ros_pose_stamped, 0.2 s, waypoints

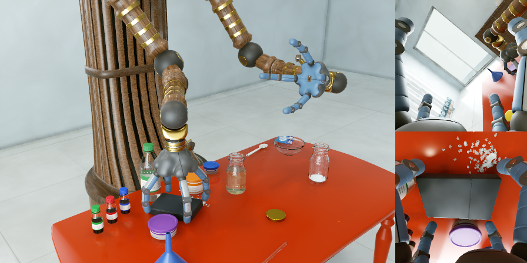R 573 -267 37, 0 0 -100, 94 -33 0, 163, tips 0 -92 179, 91 0 179, 0 91 179, -92 0 179. L 650 147 371, 0 -97 24, -99 -4 -15, 195, tips 0 110 179, 110 0 179, 0 -110 179, -110 0 179. Camera 1439 -895 689, -72 59 -37, 64 77 -2
right_pose: {position: {x: 0.5727, y: -0.2668, z: 0.0368}, orientation: {x: 0.815, y: 0.580, z: -0.001, w: 0.001}}
right_gripper: {position: 0.1634}
right_thumb: {thumb_x: 0.0000, thumb_y: -0.0917, thumb_z: 0.1788}
right_index: {index_x: 0.0912, index_y: -0.0005, index_z: 0.1794}
right_middle: {middle_x: -0.0001, middle_y: 0.0913, middle_z: 0.1792}
right_ring: {ring_x: -0.0920, ring_y: -0.0002, ring_z: 0.1788}
left_pose: {position: {x: 0.6498, y: 0.1475, z: 0.3715}, orientation: {x: 0.401, y: -0.467, z: 0.599, w: 0.512}}
left_gripper: {position: 0.1954}
left_thumb: {thumb_x: 0.0000, thumb_y: 0.1097, thumb_z: 0.1788}
left_index: {index_x: 0.1098, index_y: 0.0000, index_z: 0.1788}
left_middle: {middle_x: 0.0000, middle_y: -0.1098, middle_z: 0.1788}
left_ring: {ring_x: -0.1098, ring_y: 0.0000, ring_z: 0.1788}

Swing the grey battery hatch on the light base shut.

right_pose: {position: {x: 0.5721, y: -0.2670, z: 0.0273}, orientation: {x: 0.815, y: 0.580, z: 0.000, w: 0.001}}
right_gripper: {position: 0.1639}
right_thumb: {thumb_x: 0.0000, thumb_y: -0.0919, thumb_z: 0.1788}
right_index: {index_x: 0.0916, index_y: -0.0005, index_z: 0.1794}
right_middle: {middle_x: -0.0002, middle_y: 0.0917, middle_z: 0.1791}
right_ring: {ring_x: -0.0917, ring_y: -0.0002, ring_z: 0.1794}
left_pose: {position: {x: 0.6501, y: 0.1474, z: 0.3716}, orientation: {x: 0.401, y: -0.467, z: 0.599, w: 0.512}}
